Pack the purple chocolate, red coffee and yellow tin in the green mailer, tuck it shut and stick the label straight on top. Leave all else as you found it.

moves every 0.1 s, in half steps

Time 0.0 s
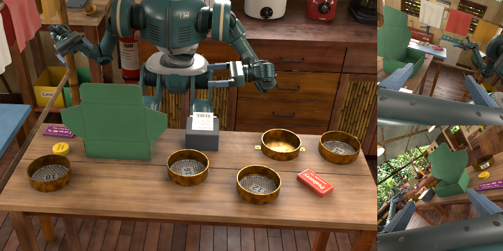C536 R390702652553506415421540454110e396748745 L519703613400506500500496600110e585743673

hold
B502502499
B508508497
B516516495
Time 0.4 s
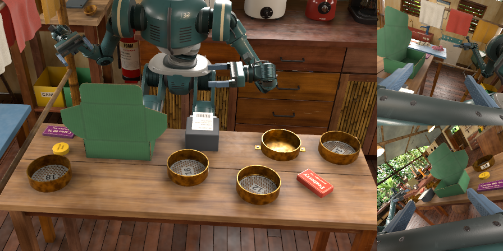C536 R391702651552506415421540454110e397748744 L520703611400506501501496600110e586743671

B524523492
B529528490
B533531489
B534532489
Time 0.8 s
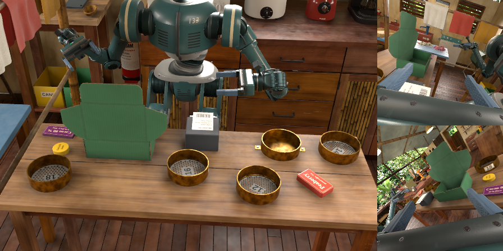C536 R399702641550506414420540456110e407748733 L527703598400506503503496600110e594743655

B533531489
B530529490
B525524491
B518517494
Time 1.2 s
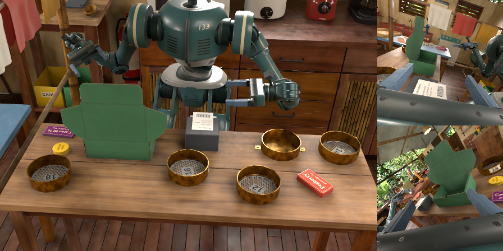C536 R408702628547506412418540459110e419748721 L535703581400506507507495600110e603743638

B510510496
hold
hold
hold
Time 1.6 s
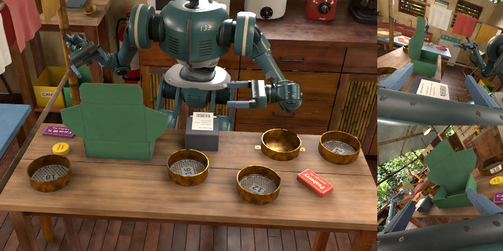C536 R409702627547506412418540459110e421748719 L535703579400506507507496600110e604743634

hold
hold
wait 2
R500494500e500494500 L500494500e500494500
R500482500e500482500 L500482500e500482500
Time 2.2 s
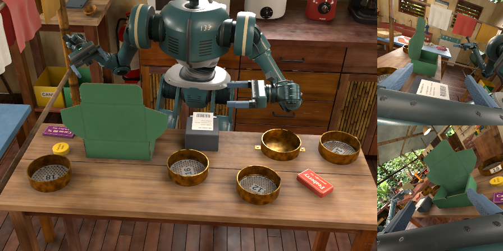C536 R409702627547506412418540459110e421748719 L535703579400506507507496600110e604743634

R500468500e500468500 L500468500e500468500
R500456500e497458500 L500456500e502458499
R500446500e492454499 L500446500e501452494
R500448500e494454499 L500448500e501454494
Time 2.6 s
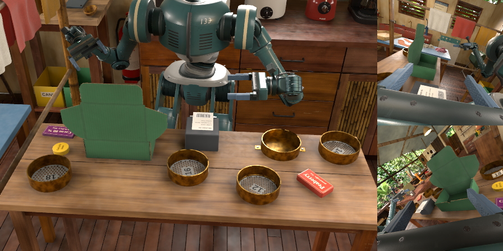C536 R409693627547506412418540459110e420740719 L535694579400506507507496600110e605734634

R500454500e500456500 L500454500e500456500
R500456500e500456500 L500456500e500456500
R500458500e500458500 L500458500e500458500
R500458500e500458500 L500458500e500458500
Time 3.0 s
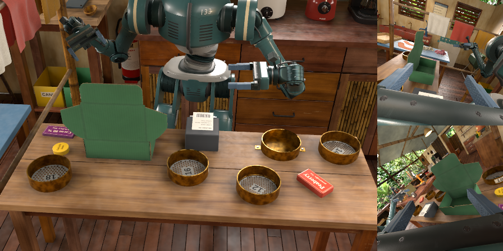C536 R409683627547506412418540459110e419730719 L535684579400506507507496600110e605725633

R500460500e503458500 L500460500e500458500
R500458500e503458500 L500458500e500458500
R500458500e500458500 L500458500e500458500
R500458500e500458500 L500458500e500458500
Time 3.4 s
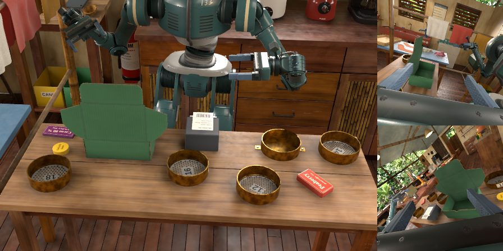C536 R409674627547506412418540459110e419721719 L535675579400506507507496600110e605716633

R500460500e503458500 L500460500e498458501
R500468500e510460500 L500468500e499462506
R500480500e511472502 L500480500e497472507
hold
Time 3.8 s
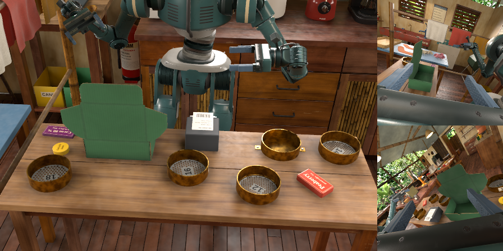C536 R409667627547506412418540459110e421713719 L535668579400506507507496600110e604708634

hold
hold
hold
hold
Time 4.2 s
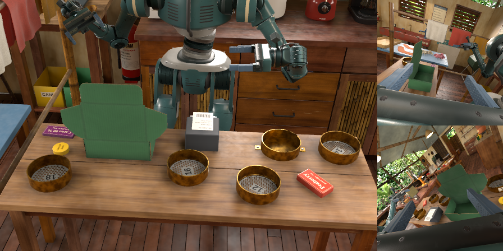C536 R409667627547506412418540459110e421713719 L535668579400506507507496600110e604708634

R464530474512520496475
R429562448524542493500
R414576438530552491500
R416578440531554492500
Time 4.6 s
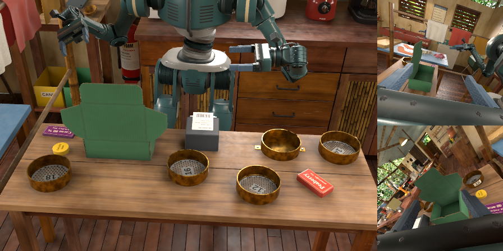C536 R397678618526518405413548485087e420712721 L535668579400506507507496600110e604708634

R428578443534556493500
R441576448536558492500e473496482
R456572455537558491500e477512457
R466570458536560489500
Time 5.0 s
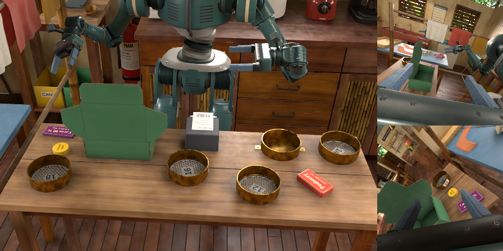C536 R384696606486544411422550537085e414711717 L535668579400506507507496600110e604708634

R475568461535560490500
R482564464535556490500
R488552472529546492500
R492540479523538494500e469498436
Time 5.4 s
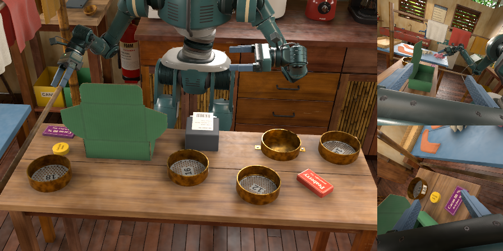C536 R381708599460563433445542572085e411716699 L535668579400506507507496600110e604708634

R496532481521532495500e420454466
R495536479523534494500e386416463
R493550476529542492500e402418430
R493560473532550490500e445450394
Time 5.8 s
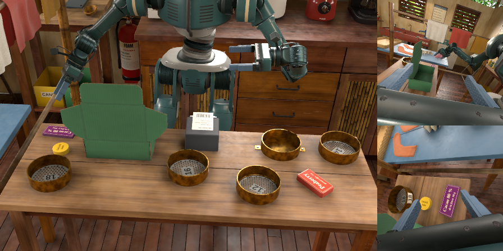C536 R379716595450574455466531589085e393703688 L535668579400506507507496600110e604708634

R496560471535552490500e485478378
R501560470536552489500e510486375
R505558469535552487500e521482377
R506546474530544491500e520480397
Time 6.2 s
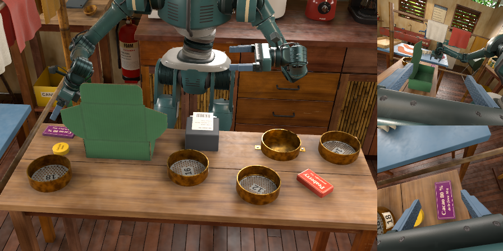C536 R378729589446584497506507600085e393699662 L535668579400506507507496600110e604708634

R504524485517524496500e512486445
hold
hold
hold
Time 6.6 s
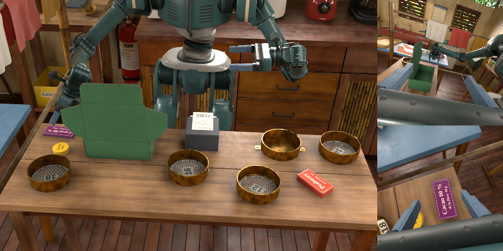C536 R378732587448585509517500598085e394697655 L535668579400506507507496600110e604708634

R483532504e485490513
R468564510500498500500e472480520
R469568512e476480517
R480558507e487486509
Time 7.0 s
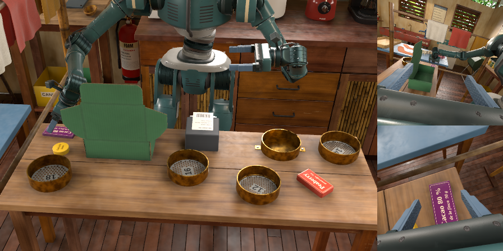C536 R373744589448585509517500599085e390694658 L535668579400506507507496600110e604708634

R490548503e492490503
R492540503e494492499
R496522501
hold
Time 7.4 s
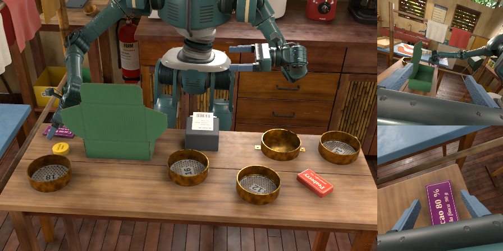C536 R371751590448585509517500599085e389692658 L535668579400506507507496600110e604708634

R502500499
hold
R500500500500500500460 L500500500500500500478
R500500500
hold
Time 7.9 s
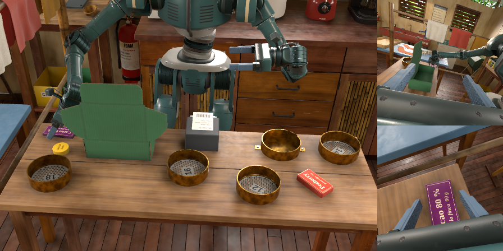C536 R371751590448585509517500599075e390692658 L535668579400506507507496600097e604708634

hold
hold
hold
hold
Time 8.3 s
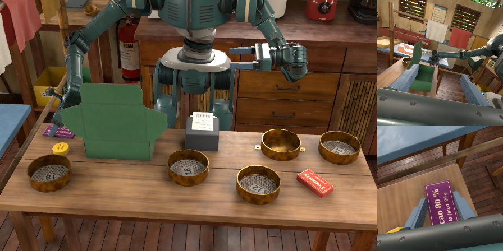C536 R371751590448585509517500599054e390692658 L535668579400506507507496600088e604708634

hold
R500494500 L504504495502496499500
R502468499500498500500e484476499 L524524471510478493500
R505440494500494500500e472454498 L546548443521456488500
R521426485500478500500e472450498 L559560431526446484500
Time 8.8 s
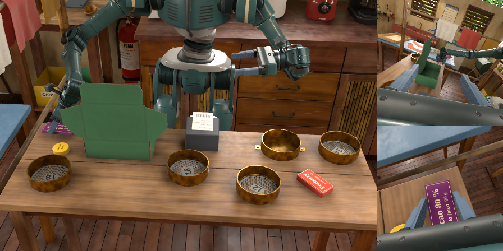C536 R372744589447585508515500599055e387688657 L540673573401511492491488599088e607708639

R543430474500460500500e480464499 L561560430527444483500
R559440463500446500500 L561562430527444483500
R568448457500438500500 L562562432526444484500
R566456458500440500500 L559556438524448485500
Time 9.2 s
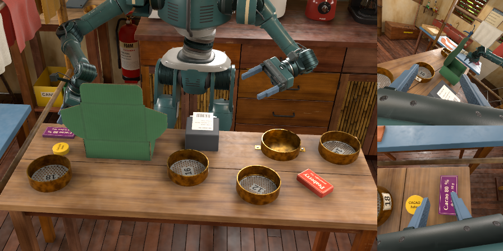C536 R383731582448585489479500598045e383682657 L553687559414527458451473583088e614705647

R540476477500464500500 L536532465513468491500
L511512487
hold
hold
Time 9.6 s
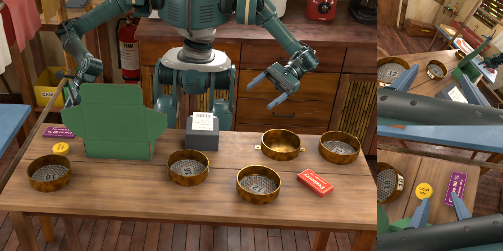C536 R389728579450585481463500593045e383681656 L558691554422534448439470573088e615704649

hold
R480510514500522500540 L500500500
R461520528500544500500
R453524533500556500500
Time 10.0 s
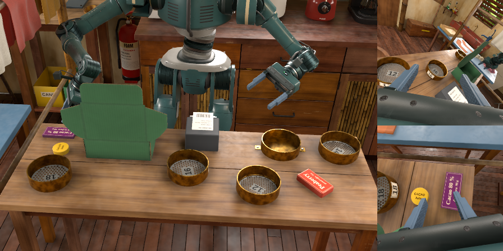C536 R386730581449585486473500596055e384682657 L558691554422534448439471573088e615704649

R453528531500554500500e504502495 L500500500
R457546526500540500500e501498494
R461562518500524500500
R473566510500512500500
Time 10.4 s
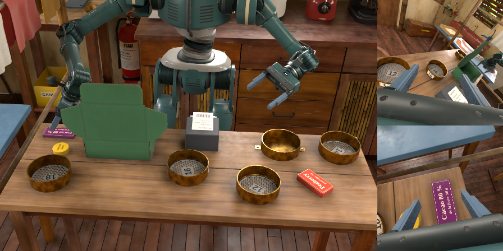C536 R375740587447585504508500600085e384683656 L558691554421534448439471573088e615704649

R482560503
R490550500
R496542501
R498524501
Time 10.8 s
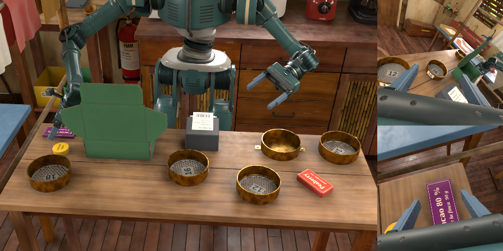C536 R372751588447585505510500599085e387687656 L558691554421534448439471573088e615704649

hold
hold
R499502498500500500460
R499504498
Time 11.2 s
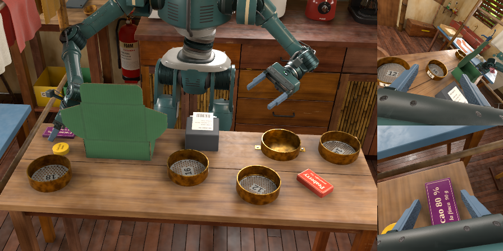C536 R372752588447585505510500600085e387687656 L558691554421534448439471573088e615704649

hold
R500504503 L504504495502496499500
L529528472513474494500
R501500504 L557554445524452485500
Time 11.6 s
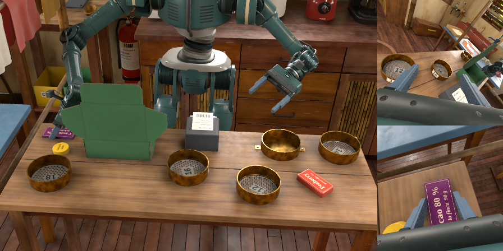C536 R372752588447585505510501600055e387687656 L562695550430540441429468563088e616703649

R501478504 L572568432529440482500
R502450499502496499500 L575568430529438482500
R516430488500484500500 L578566433527438483500e489498461
R534430479500470500500 L579566435529438482500e477506450
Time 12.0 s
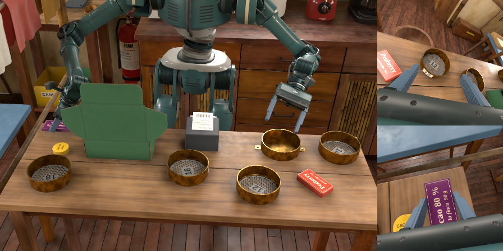C536 R375741587447585501502500600054e385684657 L578710536466561429407470519088e618700644

R553434467500454500500 L580568436529438482500
R566440461500442500500 L579566439528438480500
R576444459500436500500 L579566439531436481500
R579450459500434500500 L576564441531438481500e450488413
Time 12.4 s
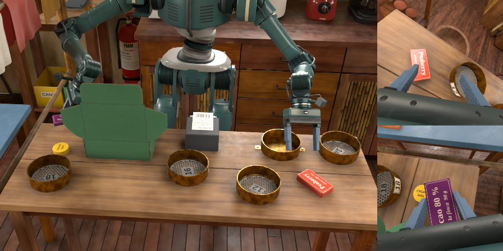C536 R389729578451585479460500592054e383680656 L594724523506578438406484471088e610701630

R580458458499434498500 L574564445529438482500e457466408
R578468462499436498500 L571558452526442482500e460452408
R581476462499436498500 L549534468518462487500e469462436
R587486463500436500500 L519512489
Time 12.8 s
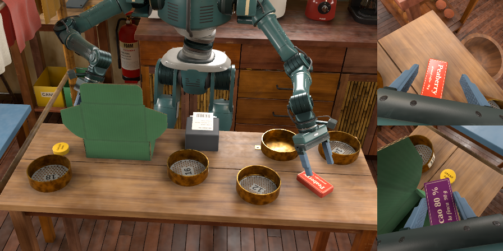C536 R406723570467585459423500563054e383678654 L606734515531585458420500440088e602694612

R589496466500434500500
R590504468500434500500
R590508468499434498500
R587508470499438498500e512500479
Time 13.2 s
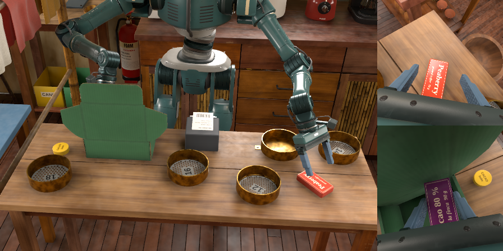C536 R423723564486585449403500526054e385679650 L606734515531585458420500440088e601693612

R558504481499460498500e507496485
R523500494 L500500500500498500500
R503502500500496500500
R498500501
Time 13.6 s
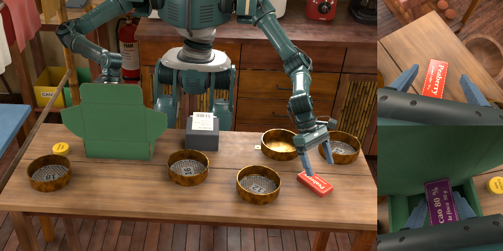C536 R431724562496585447400500508054e386678648 L606734515532585458420500440088e601693612

hold
R498502501 L500504500
R496530501 L504532499500502500500e507498503
R491564501 L509564499500504500500e510496503
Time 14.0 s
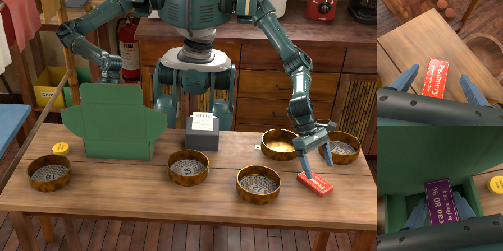C536 R430728562496585447400500507054e386679649 L606739515532585458420500441088e601693612

R491584501 L510568497500504500500e507494500
R492584503 L508554497e502494496
R492578503 L505544497e498494494
R492568503 L502538496e497494492
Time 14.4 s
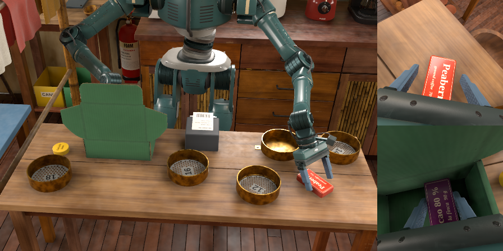C536 R428746562496585447400500507054e388685651 L608750514531585457419500442088e602692611

R497550502 L500524497e498494494
R501534502 Le499498498
R500516500
R498506501
